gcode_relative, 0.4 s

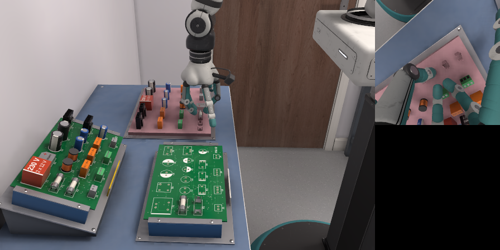R 470 -52 41, 0 1 -100, 100 1 0, 20, tips 0 -18 147, 112 -37 129, 10 15 147, -10 15 147, -113 -36 129. Base. Camera 455 846 516, 5 -86 -51, -100 -5 -1

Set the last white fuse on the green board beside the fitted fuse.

G91 G1 X-0.5 Y-19.6 Z-4.0 A0.0 B0.0 C0.0 S19.4
